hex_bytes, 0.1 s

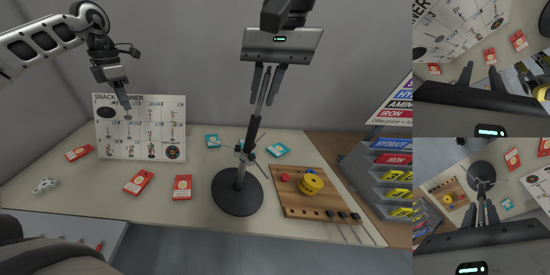R 120 127 282, 0 100 0, -96 0 29, 23. L -266 204 415, 0 100 0, 64 0 -76, 36. Base. Head 20 40. Camera 506, 0 64 77, 100 0 0

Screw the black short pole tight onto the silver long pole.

8017FE7FC7F87FF7F8CB5800800800800800800AC8800800800800800
